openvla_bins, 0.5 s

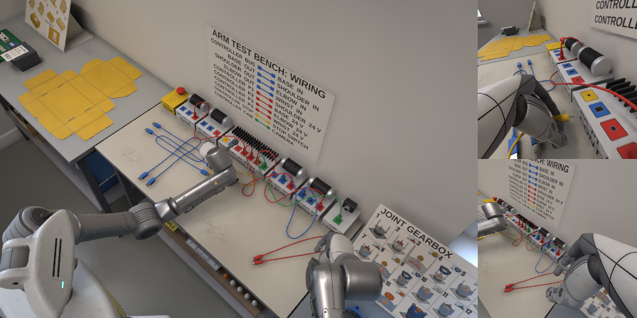R 203 253 985, -32 47 82, 37 -74 56, 12, tips 15 31 134, 17 71 135, 7 47 80, -11 43 71. L -84 -17 1551, 30 27 92, 75 52 -40, 0, tips 18 -39 121, 19 -62 123, 7 -47 74, -11 -43 66. Base. Camera 2058, 0 -61 -79

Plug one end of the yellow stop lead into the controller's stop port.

128 128 128 128 128 128 29 128 128 128 128 128 128 128 128 128 128 128 128 124 119 112 102 142 195 1 128 130 129 128 127 129 128 128 124 128 127 125 128 128 128
